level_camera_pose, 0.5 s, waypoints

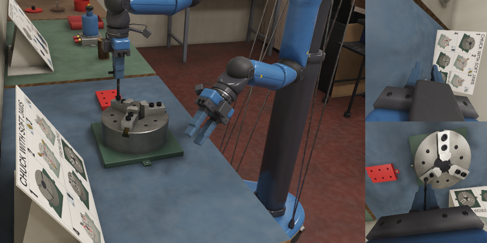R -173 467 1125, 0 100 0, 41 0 -91, 7. L 64 520 857, -52 64 -56, -67 -72 -19, 30. Base. Camera 685, 3 49 87, 100 -6 0
R457617531500600500541500409007 L516630464448564444433428481030 B500500500

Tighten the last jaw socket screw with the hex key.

R456617531500600500437500423000
